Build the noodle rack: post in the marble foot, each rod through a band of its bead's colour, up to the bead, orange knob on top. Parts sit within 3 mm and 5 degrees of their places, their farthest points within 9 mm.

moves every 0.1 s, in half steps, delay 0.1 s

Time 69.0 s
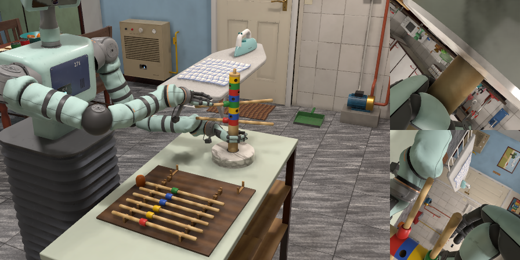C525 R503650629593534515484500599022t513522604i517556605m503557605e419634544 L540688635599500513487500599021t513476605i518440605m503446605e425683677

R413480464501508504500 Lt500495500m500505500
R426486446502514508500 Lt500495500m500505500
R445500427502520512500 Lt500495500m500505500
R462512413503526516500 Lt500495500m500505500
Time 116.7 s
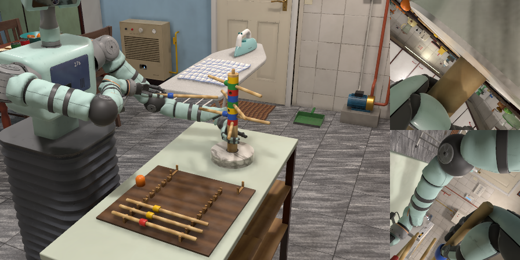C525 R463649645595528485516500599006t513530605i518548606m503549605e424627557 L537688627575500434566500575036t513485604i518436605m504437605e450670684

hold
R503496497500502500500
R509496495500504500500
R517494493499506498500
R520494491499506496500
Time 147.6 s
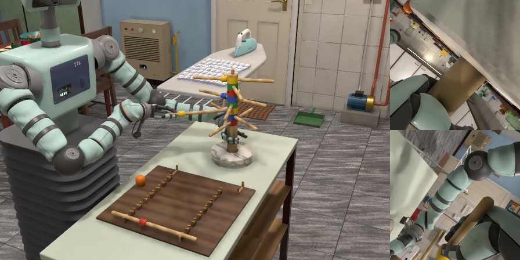C525 R474661625595529512487501599005t513531605i518549605m503550605e400657535 L537687627573500431569500573036t513485605i518436605m504436605e451670682

hold
R500496500t499506498i500497499m500497499
R504496499500498500500t500511496i500494498m500495498
R513496500t501514494i499491496m500494497
R523496499i499492497
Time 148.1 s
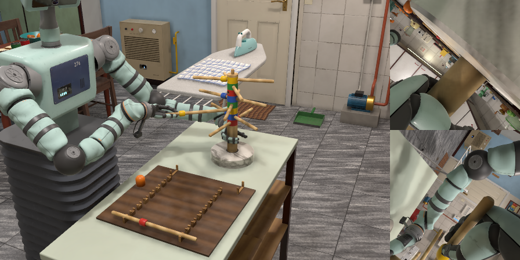C525 R475661626595529513487500599004t513532604i518547605m503550605e401656535 L537687627573500431569500573036t513485605i518436605m504436605e451670682

R536494501501500502500t500514495m501493497
R548494506499500504500t500509497i500496499m501494498
R557494507
R561496506499500503500t500508498i499497499m500495499
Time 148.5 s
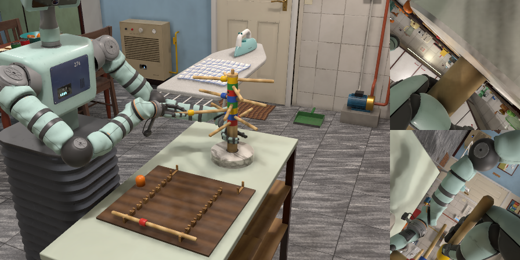C525 R485661627594531513486500599003t513532604i518547605m503550605e407651536 L537687627573500432568500573036t513485605i518436605m504436605e451670682

R563496507t500503499i499499499m500498499
R566496509501500502500t500500499i500501500m500501500
R568496508t500499500i500501500
R566496509t500498500i500502500m500502500
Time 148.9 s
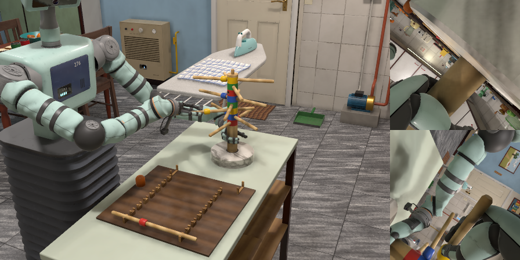C525 R500661629594532513486500599006t513531604i518548605m503551606e416640542 L537687627573500432568500573036t513485605i518436605m504436605e451670682

R559496509t500498500i500502500m500502500
R552496507i500502500
R539496503
R525494500
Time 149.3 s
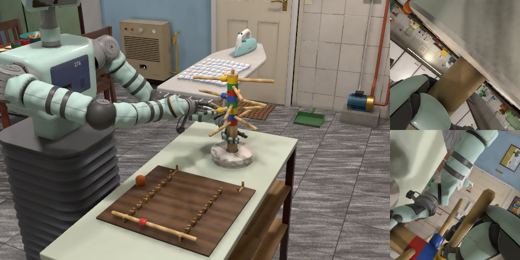C525 R513661630594532513486500599010t512529604i518550605m503553606e423628552 L537688627573500432568500573036t513485605i518436605m504436605e451670682

R515494500t500499500
R506496500
hold
Rm500499499
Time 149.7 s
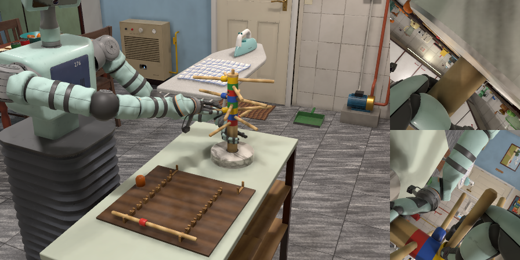C525 R517661631594532513486500599011t512528604i518550605m503553606e426622557 L537687627573500432568500573036t513485605i518436605m504436605e451670682

hold
hold
hold
hold
R494496500
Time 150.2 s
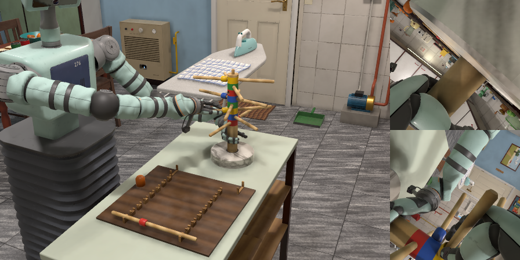C525 R517661631594532513486500599011t512528604i518550605m503552605e426622557 L537687627573500431569500573036t513485605i518436605m504436605e451670682

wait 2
Ri500501500
Rt500499500
Rt500496500i500504500m501503500
Rt500494500i500506500m501504500
R491496499i500505500
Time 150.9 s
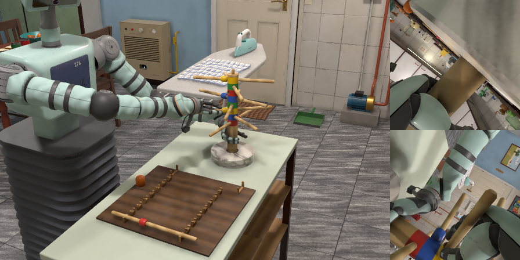C525 R517661631594532513486500599013t512527604i518552605m503553605e426623557 L537687627573500431569500573036t513485605i518436605m504436605e451670682

R480490498
R467486496
R447480492
R427474489
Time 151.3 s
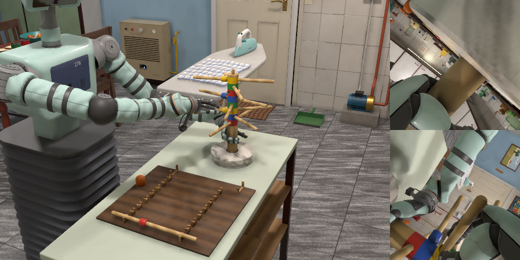C525 R513659630594533513486500599022t512522604i518557605m504556605e424626553 L537688627573500431569500573036t513485605i518436605m504436605e451670682

R412474486
R404478480500500500500e455560445
R411480463501504502500
R426484444502508506500
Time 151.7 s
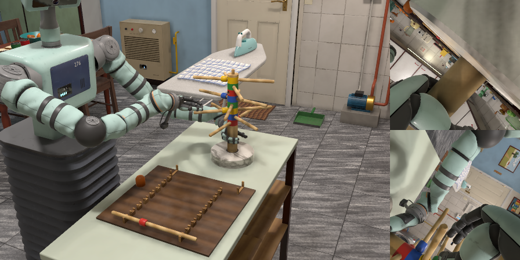C525 R495655627594533512487501599022t512522604i518557605m504556605e416638540 L537687627573500431569500573036t513485605i518436605m504436605e451670682

R442488424503514510500
R456492407502516512500
R460500399502518512500
R461506397502518512500
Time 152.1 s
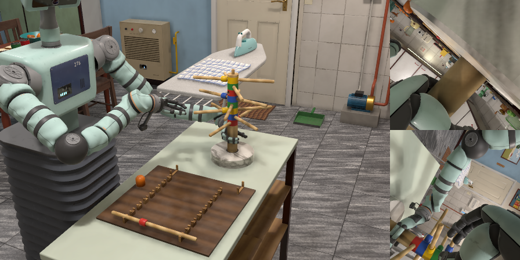C525 R482653611592538504496499600022t512522604i518557605m504556605e405643525 L537687627573500431569500573036t513485605i518436605m504436605e451670682

R460512399502518512500
R460516401502518512500
R460524401502518512500
R460530401504518511500
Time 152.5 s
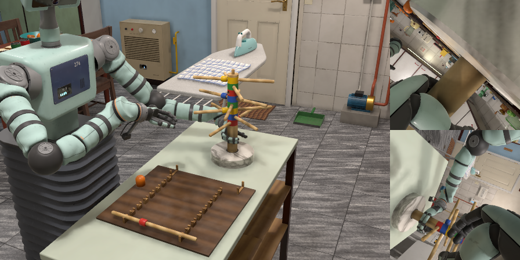C525 R474655589588546493510498600022t512522604i518557605m504556605e390642511 L537687627573500431569500573036t513485605i518436605m504436605e451670682

R459536404502518512500
R458538408502518512500
R459542410501518510500e422496472
R460546412501516510500e424494478
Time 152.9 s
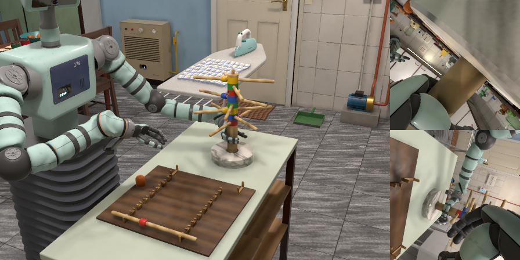C525 R464665565581555481525497597022t512522604i518557605m504556605e368640500 L537687627573500431569500573036t513485605i518436605m504436605e451670682

R460550414501516510500
R461554416501516510500
R461556418501516510500
R460558420501514510500
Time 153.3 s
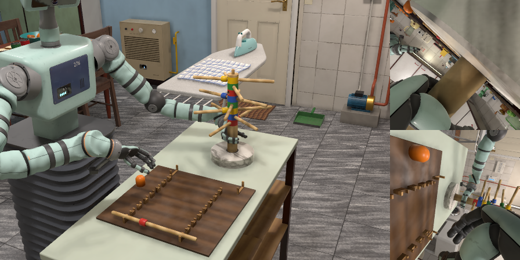C525 R456675547575560473535498594022t512522604i518557605m504556605e357638497 L537687627573500431569500573036t513485605i518436605m504436605e451670682

R461558424501514510500
R466554431501514508500
R474540450502510506500
R482526470501506504500 L498498501
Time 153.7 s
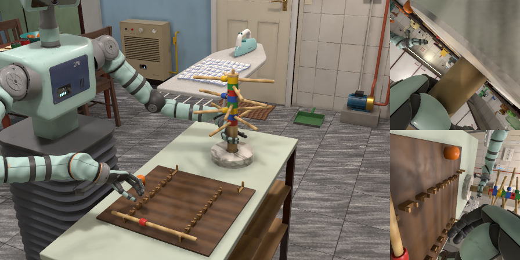C525 R448689530568566466544500590022t512522604i518557605m504556605e346636496 L537687627573500431569500573036t513485605i518436605m504436605e451670682

R491512486
hold
R498496501
hold
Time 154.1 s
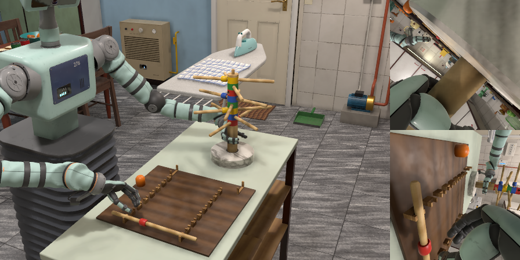C525 R446693526566567465547500588022t512522604i518557605m504556605e344635496 L537688626573500431569500573036t513485605i518436605m504436605e451670681

R499498503
R501506502
R500514500
R502526499
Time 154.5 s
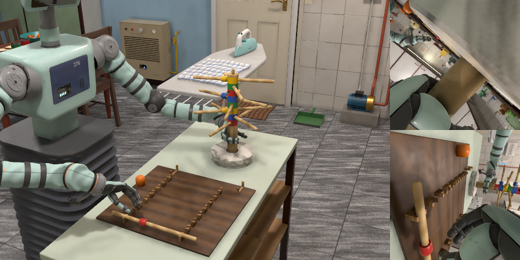C525 R446694526566567465547500588022t512522604i518557605m504556605e344636496 L537688626573500431569500573036t513485605i518436605m504436605e451670681

R503536501
R503538501
R502532499t500502500i500498500m500498500
R500520500t500504500i500496500m500496500
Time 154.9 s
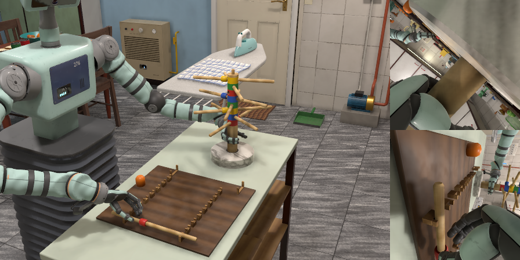C525 R447702526565567465547500588022t512522604i518557605m504556605e346640497 L537688626573500431569500573036t513485605i518436605m504436605e451670681

R498510501t500504500
Rt500504500i500496500m500496500
Rt500503500i500496500m500496500
Rt500503500i500496500m500496500
